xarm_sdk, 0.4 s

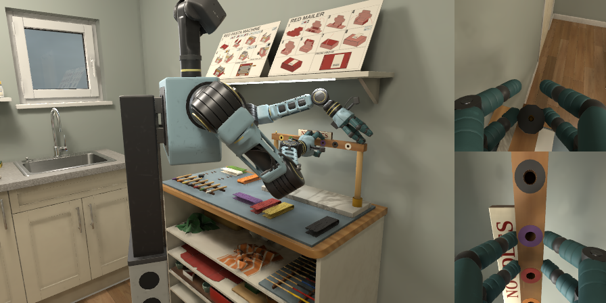R 599 184 1146, 87 50 1, 1 0 -100, 21, tips 19 -18 131, 19 19 131, -19 19 131, -19 -18 130. L 697 26 1188, 52 -57 -64, -74 -67 0, 19, tips 19 18 131, 19 -17 131, -19 -19 132, -19 21 132. Base. Camera -85 -911 1368, 25 95 -20, 96 -26 -2
right.set_servo_cartesian([599.4, 184.1, 1146.2, -89.3, -0.1, -60.0])
right.set_gripper_position(158)
right.move_thumb(18.6, -18.0, 130.8)
right.move_index(18.6, 18.9, 130.7)
right.move_middle(-18.6, 18.9, 130.7)
right.move_ring(-18.6, -18.0, 130.3)
left.set_servo_cartesian([696.9, 26.2, 1188.1, 180.0, -50.2, -47.8])
left.set_gripper_position(141)
left.move_thumb(18.6, 17.6, 130.9)
left.move_index(18.6, -17.2, 131.2)
left.move_middle(-18.6, -18.9, 131.7)
left.move_ring(-18.6, 21.0, 132.3)
base.move(0.0, 0.0, 0.0)

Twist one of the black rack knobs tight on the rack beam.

right.set_servo_cartesian([600.6, 183.6, 1142.2, -89.6, -0.3, -59.8])
right.set_gripper_position(46)
right.move_thumb(18.6, 12.3, 115.6)
right.move_index(18.6, -25.7, 98.8)
right.move_middle(-18.6, -26.1, 98.7)
right.move_ring(-18.6, 28.1, 89.5)
left.set_servo_cartesian([693.8, 29.7, 1188.1, 181.3, -49.6, -45.9])
left.set_gripper_position(314)
left.move_thumb(18.6, 28.6, 130.9)
left.move_index(18.6, -29.2, 131.2)
left.move_middle(-18.6, -24.4, 129.3)
left.move_ring(-18.6, 19.7, 127.8)
